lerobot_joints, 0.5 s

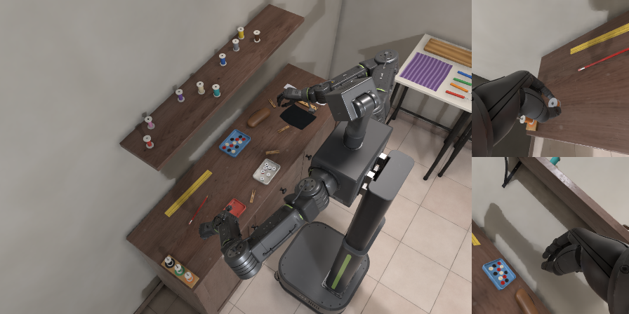R joints 72 82 -90 144 9 -44 77, 453 -195 580, 47 17 -87, 82 30 50, 4, tips 12 31 105, 20 47 105, 5 48 105, -9 34 56, -18 33 50. L joints 64 81 -108 114 18 -51 103, 412 416 354, 0 -1 -100, -86 -51 0, 7, tips 14 -26 104, 14 -54 105, 6 -38 53, -8 -35 47, -18 -35 43. Torso joints 873. Base. Camera -154 796 1903, 38 -41 -83, -80 -60 -7
{"right_j1.pos": 72.4, "right_j2.pos": 81.6, "right_j3.pos": -90.1, "right_j4.pos": 143.9, "right_j5.pos": 9.1, "right_j6.pos": -44.3, "right_j7.pos": 77.4, "right_grip.pos": 5, "right_thumb_x.pos": 12.2, "right_thumb_y.pos": 31.0, "right_thumb_z.pos": 104.9, "right_index_x.pos": 19.6, "right_index_y.pos": 47.5, "right_index_z.pos": 105.2, "right_middle_x.pos": 5.4, "right_middle_y.pos": 48.3, "right_middle_z.pos": 105.3, "right_ring_x.pos": -8.5, "right_ring_y.pos": 33.9, "right_ring_z.pos": 55.7, "right_little_x.pos": -17.6, "right_little_y.pos": 32.6, "right_little_z.pos": 50.2, "left_j1.pos": 64.4, "left_j2.pos": 80.9, "left_j3.pos": -108.1, "left_j4.pos": 113.6, "left_j5.pos": 18.0, "left_j6.pos": -50.9, "left_j7.pos": 102.6, "left_grip.pos": 9, "left_thumb_x.pos": 13.9, "left_thumb_y.pos": -26.3, "left_thumb_z.pos": 104.3, "left_index_x.pos": 13.7, "left_index_y.pos": -53.6, "left_index_z.pos": 105.2, "left_middle_x.pos": 5.5, "left_middle_y.pos": -38.1, "left_middle_z.pos": 52.5, "left_ring_x.pos": -8.0, "left_ring_y.pos": -35.1, "left_ring_z.pos": 47.1, "left_little_x.pos": -18.2, "left_little_y.pos": -35.0, "left_little_z.pos": 42.8, "t1.pos": 873.1, "forward.pos": 0.0, "left.pos": 0.0, "turn_left.pos": 0.0}

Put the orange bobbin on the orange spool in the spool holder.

{"right_j1.pos": 72.4, "right_j2.pos": 81.6, "right_j3.pos": -90.1, "right_j4.pos": 143.9, "right_j5.pos": 9.1, "right_j6.pos": -44.4, "right_j7.pos": 77.3, "right_grip.pos": 5, "right_thumb_x.pos": 12.7, "right_thumb_y.pos": 31.3, "right_thumb_z.pos": 104.3, "right_index_x.pos": 20.4, "right_index_y.pos": 47.8, "right_index_z.pos": 105.9, "right_middle_x.pos": 5.5, "right_middle_y.pos": 48.2, "right_middle_z.pos": 105.3, "right_ring_x.pos": -8.8, "right_ring_y.pos": 33.8, "right_ring_z.pos": 55.7, "right_little_x.pos": -17.3, "right_little_y.pos": 32.6, "right_little_z.pos": 50.2, "left_j1.pos": 63.9, "left_j2.pos": 85.7, "left_j3.pos": -104.5, "left_j4.pos": 104.0, "left_j5.pos": 28.6, "left_j6.pos": -52.3, "left_j7.pos": 106.6, "left_grip.pos": 0, "left_thumb_x.pos": 15.4, "left_thumb_y.pos": -38.2, "left_thumb_z.pos": 100.5, "left_index_x.pos": 14.5, "left_index_y.pos": -42.1, "left_index_z.pos": 101.8, "left_middle_x.pos": 5.5, "left_middle_y.pos": -37.6, "left_middle_z.pos": 53.1, "left_ring_x.pos": -8.1, "left_ring_y.pos": -34.4, "left_ring_z.pos": 47.8, "left_little_x.pos": -18.0, "left_little_y.pos": -35.0, "left_little_z.pos": 42.8, "t1.pos": 873.1, "forward.pos": -0.1, "left.pos": -0.1, "turn_left.pos": 0.0}
